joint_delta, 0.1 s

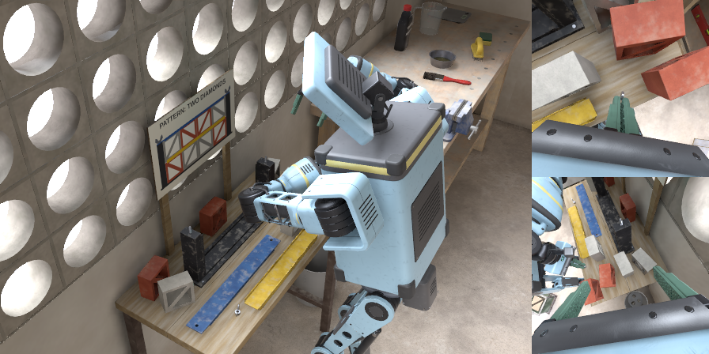R joints 60 67 -28 116 -73 87 -37, 401 -284 313, 10 56 -82, 99 -17 0, 110. L joints 76 -7 -99 110 -131 93 79, 238 -129 90, 20 -13 -97, -61 -79 -2, 3. Torso joints 493. Base. Camera -417 1314 1453, 41 -67 -62, -85 -53 1

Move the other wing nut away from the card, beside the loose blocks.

L460504454476435464533497 B500500500
